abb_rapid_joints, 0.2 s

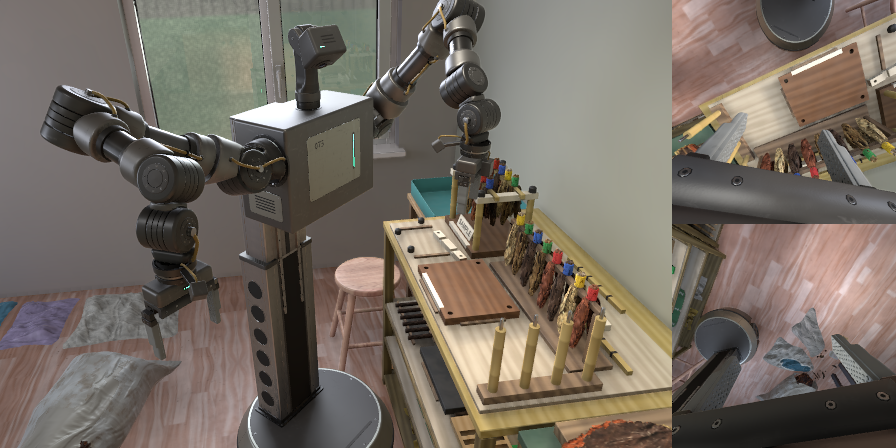R joints 19 123 -28 119 -69 24 110, 269 -600 334, 0 0 -100, 0 -100 0, 110. L joints 142 5 -134 109 -37 41 -160, 465 88 378, -4 0 -100, -15 99 0, 86. Torso joints 797. Camera 952 -1023 931, -56 69 -46, 79 62 -3
T_ROB_R: MoveAbsJ [18.6,123.3,-27.7,118.7,-69.0,24.5,109.9], vmax, fine, tool0;
T_ROB_R: g_MoveTo 110.0;
T_ROB_L: MoveAbsJ [142.4,4.6,-134.2,108.6,-37.3,40.8,-159.7], vmax, fine, tool0;
T_ROB_L: g_MoveTo 85.9;
Set_torso [796.7];

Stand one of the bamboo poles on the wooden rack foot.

T_ROB_R: MoveAbsJ [18.7,123.3,-27.8,118.7,-69.0,24.5,109.9], vmax, fine, tool0;
T_ROB_L: MoveAbsJ [136.5,3.5,-134.0,96.1,-40.5,47.8,-148.0], vmax, fine, tool0;
T_ROB_L: g_MoveTo 53.1;
